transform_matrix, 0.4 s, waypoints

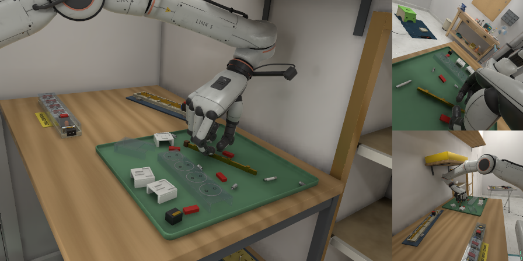R 638 -200 18, -1 1 -100, -98 -21 1, 1, tips 25 50 155, 26 83 156, 9 61 105, -14 57 93, -30 56 85. Camera 207 -762 365, 51 77 -38, 85 -53 8
matrix: 0.209 -0.978 -0.010 0.638 -0.978 -0.209 0.014 -0.200 -0.016 0.007 -1.000 0.018; gripper: 0.001; thumb: 0.025 0.050 0.155; index: 0.026 0.083 0.156; middle: 0.009 0.061 0.105; ring: -0.014 0.057 0.093; little: -0.030 0.056 0.085

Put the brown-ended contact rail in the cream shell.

matrix: 0.210 -0.978 -0.008 0.638 -0.978 -0.210 0.012 -0.200 -0.014 0.005 -1.000 0.008; gripper: 0.000; thumb: 0.025 0.050 0.154; middle: 0.008 0.061 0.105; little: -0.029 0.056 0.085
